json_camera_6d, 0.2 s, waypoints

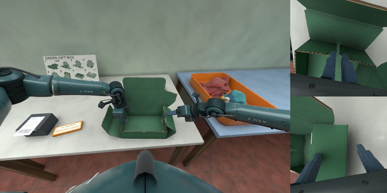R 163 103 544, -52 29 80, 85 19 49, 74. L -126 128 559, 0 75 66, 1 -66 75, 12. Base. Head 0 41. Camera 543, 0 -75 -66
{"right": {"position": [0.163, 0.103, 0.544], "rotation": [0.015, -0.938, 0.346, 0.853, 0.192, 0.485], "gripper": 0.074}, "left": {"position": [-0.126, 0.128, 0.559], "rotation": [-1.000, -0.007, 0.013, 0.014, -0.658, 0.753], "gripper": 0.012}, "base": [0.000, 0.000, 0.000], "head": [0.001, 0.720]}

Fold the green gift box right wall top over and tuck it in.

{"right": {"position": [0.125, 0.110, 0.552], "rotation": [0.039, -0.928, 0.370, 0.868, 0.214, 0.447], "gripper": 0.066}, "left": {"position": [-0.127, 0.132, 0.566], "rotation": [-1.000, -0.006, 0.011, 0.013, -0.656, 0.754], "gripper": 0.013}, "base": [0.000, 0.000, 0.000], "head": [0.000, 0.720]}
